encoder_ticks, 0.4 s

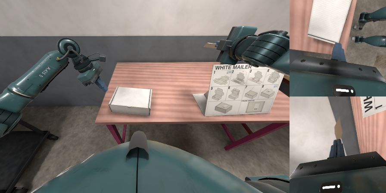R joints 76 77 -63 128 28 -66 -17, 536 -346 371, 95 -17 -25, -23 11 -97, 0. L joints 63 42 -48 96 -93 101 -48, 481 180 190, -3 -34 -94, -100 9 0, 0. Torso joints 395. Base. Head -3 47. Camera 109 -4 522, 68 -4 -73, -5 -100 0
2917,2919,1326,3503,2364,1292,1858,0,2759,2524,1505,3140,988,3194,1505,0,395,0,0,2048,2014,2584

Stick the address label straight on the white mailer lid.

2925,2742,1284,3574,2279,1116,1920,5,2771,2496,1494,3115,976,3193,1504,4,396,0,0,2048,2015,2584
